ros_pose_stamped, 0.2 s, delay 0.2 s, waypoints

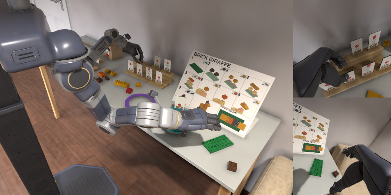R 399 -469 198, 49 -4 -87, 77 -45 45, 96, tips 15 -12 123, 21 106 124, 4 106 125, -13 107 122, -28 104 102. L 641 226 130, 16 -36 -92, -97 -21 -9, 20, tips 15 -29 124, 24 -64 126, 6 -64 126, -10 -40 66, -21 -39 60. Camera -80 -779 710, 50 64 -58, 79 -61 1
right_pose: {position: {x: 0.3992, y: -0.4690, z: 0.1983}, orientation: {x: 0.826, y: 0.504, z: 0.205, w: 0.150}}
right_gripper: {position: 0.0960}
right_thumb: {thumb_x: 0.0150, thumb_y: -0.0121, thumb_z: 0.1231}
right_index: {index_x: 0.0211, index_y: 0.1057, index_z: 0.1242}
right_middle: {middle_x: 0.0040, middle_y: 0.1063, middle_z: 0.1253}
right_ring: {ring_x: -0.0125, ring_y: 0.1067, ring_z: 0.1216}
right_little: {little_x: -0.0281, little_y: 0.1044, little_z: 0.1022}
left_pose: {position: {x: 0.6407, y: 0.2261, z: 0.1296}, orientation: {x: 0.758, y: -0.620, z: 0.182, w: 0.092}}
left_gripper: {position: 0.0199}
left_thumb: {thumb_x: 0.0153, thumb_y: -0.0292, thumb_z: 0.1243}
left_index: {index_x: 0.0237, index_y: -0.0640, index_z: 0.1258}
left_middle: {middle_x: 0.0060, middle_y: -0.0642, middle_z: 0.1255}
left_ring: {ring_x: -0.0097, ring_y: -0.0405, ring_z: 0.0661}
left_little: {little_x: -0.0214, little_y: -0.0387, little_z: 0.0599}

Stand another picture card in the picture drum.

right_pose: {position: {x: 0.3991, y: -0.4699, z: 0.1980}, orientation: {x: 0.826, y: 0.503, z: 0.208, w: 0.146}}
left_pose: {position: {x: 0.6412, y: 0.2258, z: 0.0997}, orientation: {x: 0.758, y: -0.620, z: 0.183, w: 0.092}}
left_gripper: {position: 0.0068}
left_thumb: {thumb_x: 0.0154, thumb_y: -0.0354, thumb_z: 0.1243}
left_index: {index_x: 0.0237, index_y: -0.0545, index_z: 0.1254}
left_middle: {middle_x: 0.0060, middle_y: -0.0560, middle_z: 0.1252}
left_ring: {ring_x: -0.0097, ring_y: -0.0405, ring_z: 0.0662}
left_little: {little_x: -0.0212, little_y: -0.0388, little_z: 0.0599}
